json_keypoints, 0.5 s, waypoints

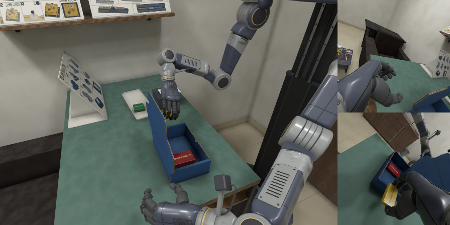R 482 -151 913, 18 -1 -98, 5 100 0, 54, tips 15 14 124, 21 83 125, 5 84 125, -13 76 122, -27 78 109. L 654 206 942, -4 -90 -43, -100 5 0, 48, tips 15 -15 124, 21 -78 126, 4 -78 125, -13 -79 121, -28 -81 109. Base. Camera 732 482 1387, -29 -77 -57, -93 37 -2
{"right": {"points": [460.8, -150.2, 1031.0, 480.1, -188.5, 912.9, 483.8, -114.2, 912.9], "thumb": [14.8, 14.1, 124.3], "index": [21.4, 83.2, 125.4], "middle": [4.6, 83.7, 125.4], "ring": [-12.9, 76.4, 121.8], "little": [-27.0, 78.4, 109.4]}, "left": {"points": [658.9, 314.6, 993.4, 620.1, 207.7, 942.3, 688.0, 204.6, 942.4], "thumb": [14.7, -15.2, 124.1], "index": [20.9, -78.0, 125.5], "middle": [3.8, -78.2, 125.5], "ring": [-12.8, -79.4, 121.4], "little": [-27.6, -80.9, 109.1]}, "base": [0.0, 0.0, 0.000]}

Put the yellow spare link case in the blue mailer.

{"right": {"points": [447.6, -51.9, 1010.1, 467.1, -82.5, 892.0, 470.0, -23.5, 892.0], "thumb": [16.8, 41.9, 118.3], "index": [20.6, 67.3, 123.5], "middle": [4.7, 73.4, 123.5], "ring": [-12.9, 77.1, 121.8], "little": [-27.1, 79.0, 109.4]}, "left": {"points": [658.8, 315.3, 993.3, 619.9, 208.4, 942.2, 688.0, 205.3, 942.2], "thumb": [14.8, -14.9, 124.2], "index": [20.9, -77.9, 125.5], "middle": [3.6, -78.1, 125.2], "ring": [-12.9, -79.2, 121.4], "little": [-27.1, -80.9, 109.1]}, "base": [0.3, 0.0, 0.000]}
